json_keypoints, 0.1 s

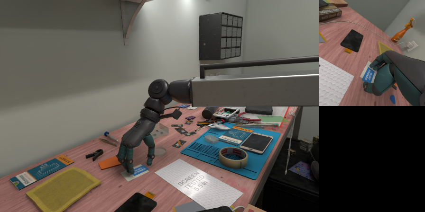R 783 398 769, -7 3 -100, 22 98 2, 48, tips 15 16 122, 21 79 123, 4 80 123, -12 80 120, -28 81 106. Camera 403 728 1098, 63 -72 -29, -76 -65 -5
{"arm": {"points": [791.2, 394.3, 888.3, 775.8, 365.2, 768.0, 790.9, 431.7, 769.3], "thumb": [15.3, 16.2, 121.8], "index": [21.0, 79.1, 122.8], "middle": [4.1, 79.7, 123.0], "ring": [-12.2, 79.7, 119.8], "little": [-27.8, 81.4, 106.5]}}

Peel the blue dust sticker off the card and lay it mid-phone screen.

{"arm": {"points": [791.2, 394.1, 886.1, 775.9, 365.0, 765.7, 791.0, 431.6, 767.1], "thumb": [15.0, 16.3, 122.1], "index": [21.0, 78.6, 123.1], "middle": [4.2, 79.3, 123.0], "ring": [-12.2, 79.3, 119.7], "little": [-27.6, 80.8, 106.4]}}
